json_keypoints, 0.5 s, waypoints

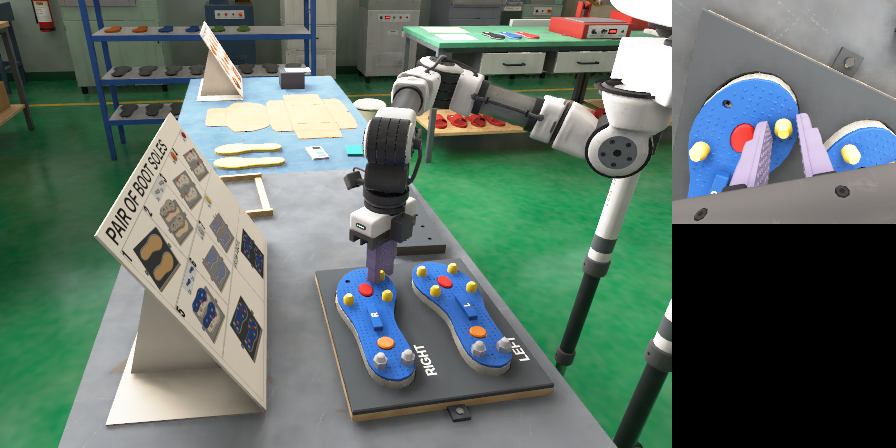R 683 214 49, 0 0 -100, -66 -76 1, 25. Base. Camera 743 902 510, 2 -88 -48, -100 -3 2
{"arm": {"points": [682.9, 214.3, 169.3, 697.3, 230.8, 49.2, 667.8, 196.7, 49.4]}, "base": [0.0, 0.0, 0.000]}

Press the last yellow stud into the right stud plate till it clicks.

{"arm": {"points": [679.6, 191.6, 207.1, 694.4, 208.1, 87.0, 664.8, 174.0, 87.2]}, "base": [-0.1, 0.2, 0.000]}
